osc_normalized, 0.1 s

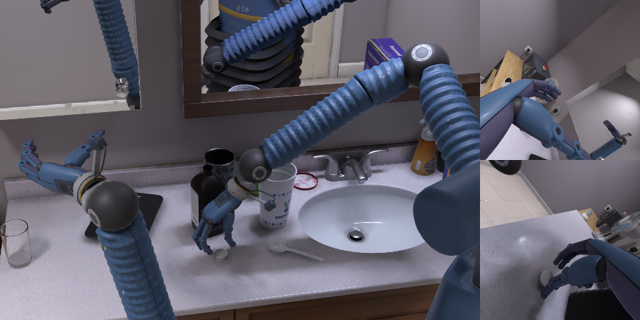R 700 -151 43, 0 0 -100, 50 87 0, 51, tips 15 9 145, 24 75 142, 6 75 142, -9 32 69. L 798 218 508, 67 -74 5, -73 -66 17, 116, tips 15 27 139, 23 -111 142, 6 -111 142, -11 -112 137. Camera -158 965 1239, 49 -68 -55, -81 -59 2

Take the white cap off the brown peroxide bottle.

[-0.001, -0.001, -0.040, 0.000, 0.000, 0.000, 0.24, 0.000, 0.052, 0.010, 0.000, -0.019, 0.001, 0.000, -0.024, -0.003, -0.001, 0.001, -0.016, 0.000, 0.000, 0.000, 0.000, 0.000, 0.000, -1.00, 0.000, 0.000, 0.000, 0.000, 0.000, 0.000, 0.000, 0.000, 0.000, 0.000, 0.000, 0.000]
